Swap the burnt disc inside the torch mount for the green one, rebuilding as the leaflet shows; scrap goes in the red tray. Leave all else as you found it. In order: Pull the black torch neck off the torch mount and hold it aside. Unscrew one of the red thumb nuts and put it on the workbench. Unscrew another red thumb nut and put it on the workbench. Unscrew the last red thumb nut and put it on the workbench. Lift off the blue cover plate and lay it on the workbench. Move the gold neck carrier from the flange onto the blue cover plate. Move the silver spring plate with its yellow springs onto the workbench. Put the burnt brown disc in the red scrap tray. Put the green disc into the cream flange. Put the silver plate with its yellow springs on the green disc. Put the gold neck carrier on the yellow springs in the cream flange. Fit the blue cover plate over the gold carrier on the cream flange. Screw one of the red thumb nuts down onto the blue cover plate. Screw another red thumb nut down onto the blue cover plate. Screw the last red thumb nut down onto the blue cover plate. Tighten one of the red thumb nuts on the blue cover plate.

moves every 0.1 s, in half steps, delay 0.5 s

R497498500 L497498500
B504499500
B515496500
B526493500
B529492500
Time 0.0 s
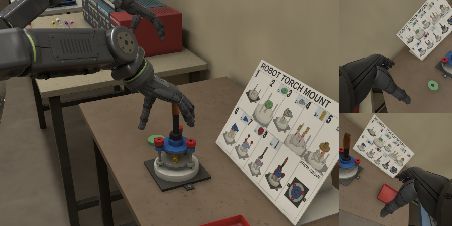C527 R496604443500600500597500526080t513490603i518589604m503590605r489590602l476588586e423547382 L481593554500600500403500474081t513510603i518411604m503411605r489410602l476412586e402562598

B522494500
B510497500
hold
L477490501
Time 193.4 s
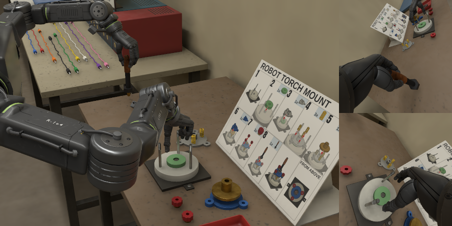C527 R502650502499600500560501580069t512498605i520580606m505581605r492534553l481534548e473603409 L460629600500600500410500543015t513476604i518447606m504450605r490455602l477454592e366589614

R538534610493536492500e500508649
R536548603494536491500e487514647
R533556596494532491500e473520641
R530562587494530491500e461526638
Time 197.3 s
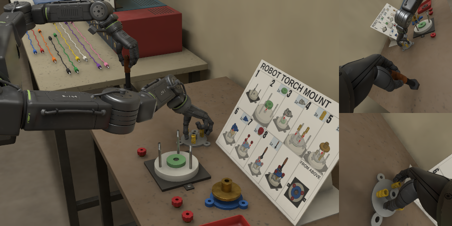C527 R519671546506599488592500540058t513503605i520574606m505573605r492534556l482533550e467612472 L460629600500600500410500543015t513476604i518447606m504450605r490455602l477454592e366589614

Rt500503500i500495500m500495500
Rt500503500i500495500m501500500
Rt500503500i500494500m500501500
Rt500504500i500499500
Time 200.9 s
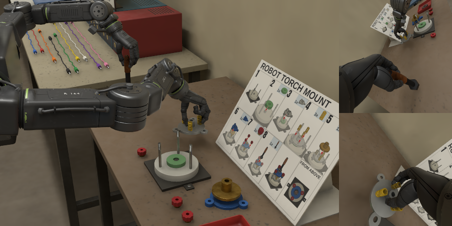C527 R517654539506599489592499540037t513511605i521560605m505562606r492534548l482534543e474603460 L460629600500600500410500543015t513476604i518447606m504450605r490455602l477454592e366589614

R473462418e495420436
R471478414e493440432
R472488417e494464431
R474498421498502503500e494484434
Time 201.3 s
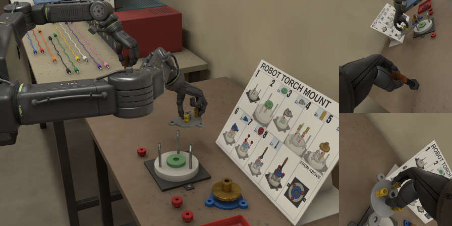C527 R513643530506599489592499540037t513511605i521560605m505562606r492534548l482534543e478589450 L460629600500600500410500543015t513476604i518447606m504450605r490455602l477454592e366590614

R479508435e496498445
R484524451e498510462
R488530469e501514478
R493528482e503516492
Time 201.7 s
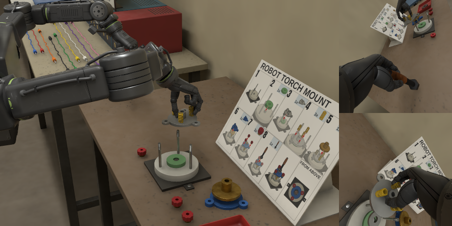C527 R509637517507599489592498540037t513511605i521560605m505562606r492535547l482535543e477574438 L460630600500600500410500543015t513476604i518447606m503450605r490455602l477454592e366590614

R496516492e502506501
R498506496
hold
hold
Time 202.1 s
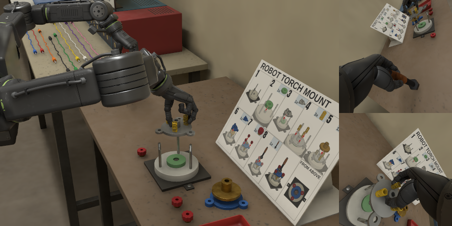C527 R505638505506599488592499539037t513511605i521560605m505562606r492535547l482535543e476573427 L460629599500600500410500543015t513476604i518447606m504450605r490455602l477454592e366590614

hold
R498498499503498500500
R500500500504492501500
R501502498504490501500
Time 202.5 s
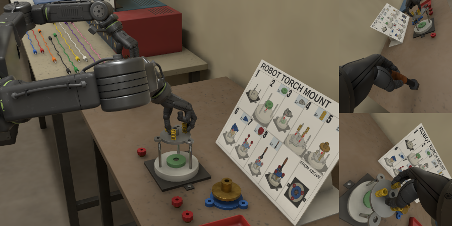C527 R504642503505599487592500539037t513511605i521560605m505562606r492535547l482535543e477575426 L460630600500600500410500543015t513476604i518447606m504450605r490455602l477454592e366590614

R501504498503492500500
R500504497
R500504497
R500504497
R498504499
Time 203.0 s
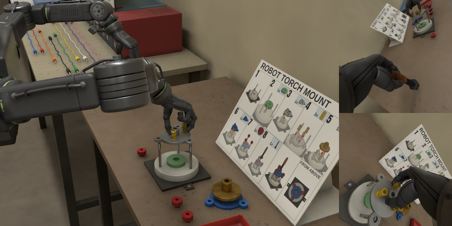C527 R504642503505599489591500541037t513511605i521560605m505562606r492535547l482535543e477575426 L460630600500600500410500543015t513476604i518447606m504450605r490455602l477454592e366590614

R497506498
R497506498
R498504496
hold
